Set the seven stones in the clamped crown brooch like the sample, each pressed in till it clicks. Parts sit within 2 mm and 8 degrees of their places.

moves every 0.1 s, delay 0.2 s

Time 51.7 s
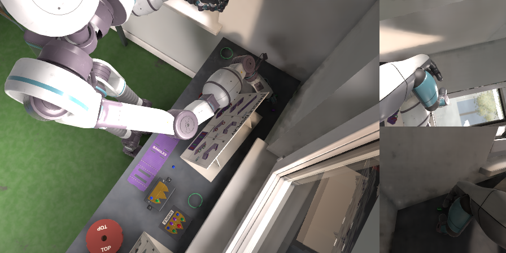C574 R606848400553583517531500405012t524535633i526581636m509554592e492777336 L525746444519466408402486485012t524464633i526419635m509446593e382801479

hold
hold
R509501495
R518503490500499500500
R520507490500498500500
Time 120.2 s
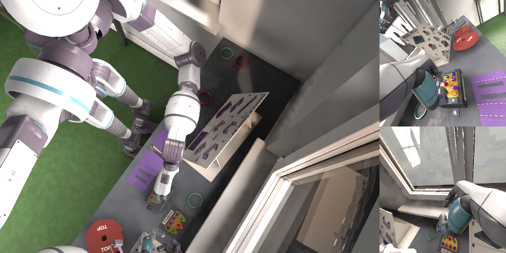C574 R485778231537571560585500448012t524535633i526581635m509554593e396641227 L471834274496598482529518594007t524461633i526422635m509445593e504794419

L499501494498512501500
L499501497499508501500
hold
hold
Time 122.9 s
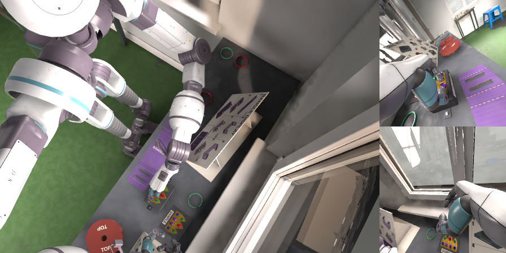C574 R485778231537571560585500448012t524535633i526581635m509554593e396641227 L465841279488597479546524585007t524461633i526422635m509445593e507792423

Lt500497500i500505500
Lt500497500i500505500
Li500505500
Lt500501500i500501500
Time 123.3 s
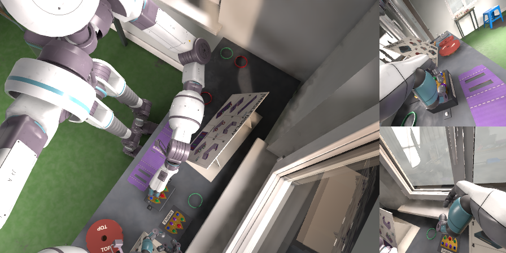C574 R485778231537571560585500448012t524535633i526581635m509554593e396641227 L465841279488597479546524585000t524457633i527428636m509445593e507792423

L500501500t501499498i501502498m500500499
Lt501496497i501503497m500501496
Lt501496498
Li500504499m500500496
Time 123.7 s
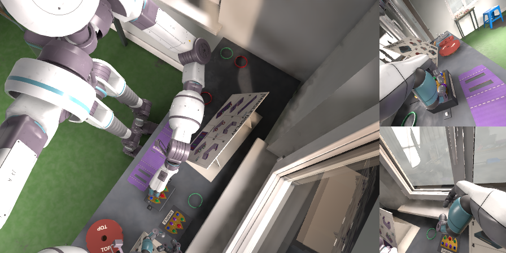C574 R485778231537571560585500448012t524535633i526581635m509554593e396641227 L465841279488597479546524585000t524457633i527430635m509445593e507792423

Lm500500496
Lm500500496
Lm500500496
L500500500
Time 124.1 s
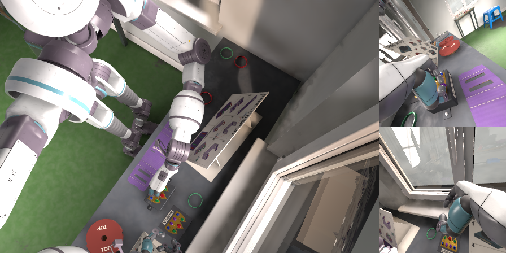C574 R485778231537571560585500448012t524535633i526581635m509554593e396641227 L465841279488597479546524585000t524457633i527430635m509446587e507792423

L500498500i500503499m500500496
L500496500501500501500t500497499
L500494497505501501500i500502499m500499498
L500494494510501501500m500499500
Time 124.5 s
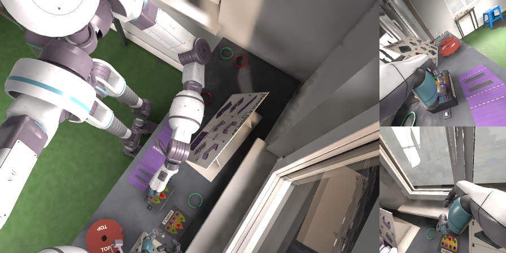C574 R485778231537571560585500448012t524535633i526581635m509554593e396641227 L465840279488597479546524585000t524457633i527430636m509446583e507792423

L501495492513501500500m500500502
L500497493513500501500
L501498493513500501500t500498499m500500502
L501499494513500501500
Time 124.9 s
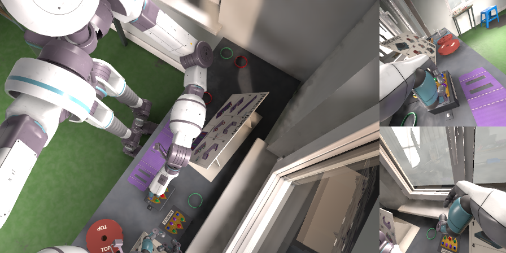C574 R485778231537571560585500448012t524535633i526581635m509554593e396641227 L465838278487599491547514587000t524457633i527430636m509445582e509789415

L500499495508500500500m500500501
L499500498503500500500e503494492
Lm500500501
hold
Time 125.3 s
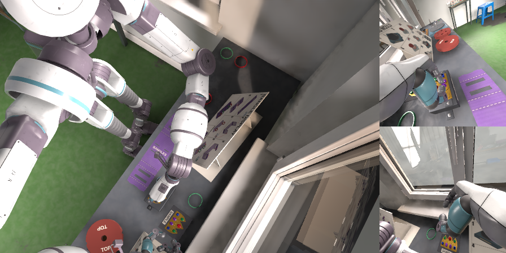C574 R485778231537571560585500448012t524535633i526581635m509554593e396641227 L465838276486599507547500589000t524457633i527430636m509445584e511784405

L500500501
hold
hold
hold
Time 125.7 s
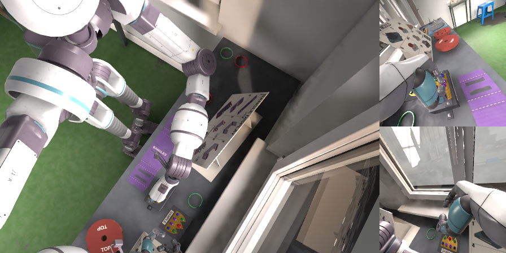C574 R485778231537571560585500448012t524535633i526581635m509554593e396641227 L465838276486599507547500588000t524457633i527430636m509445585e512784405

L500503500500498500500
L500506500500497500500
L500507500500497500500
L501505500
L500504500
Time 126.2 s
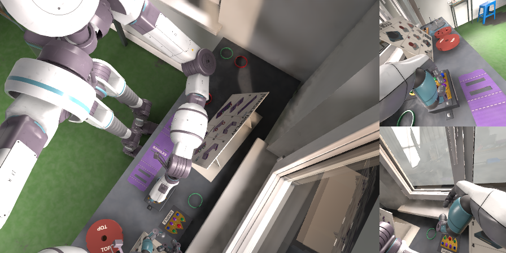C574 R485778231537571560585500448012t524535633i526581635m509554593e396641227 L465840276486599507544500590000t524457633i527430636m509445585e511785406

L500503500
L500503500
Lt500498499i500501499
L500503501t500499500i500501500
